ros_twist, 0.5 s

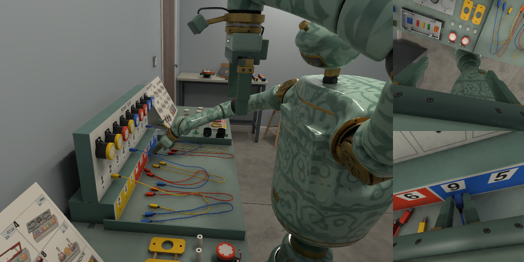R 625 -431 39, 71 -5 -70, -7 -100 0, 20. L 349 220 491, 0 0 -100, 0 -100 0, 110. Base. Camera 431 711 620, -1 -93 -38, -100 0 4

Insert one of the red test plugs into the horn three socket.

right_twist: {linear: {x: -0.016, y: 0.001, z: 0.019}, angular: {x: 0.00, y: 0.00, z: 0.00}}
right_gripper: {position: 0.021}
left_twist: {linear: {x: 0.000, y: 0.000, z: 0.000}, angular: {x: 0.00, y: 0.00, z: 0.00}}
left_gripper: {position: 0.110}
cmd_vel: {linear: {x: -0.001, y: 0.000}, angular: {z: -0.002}}
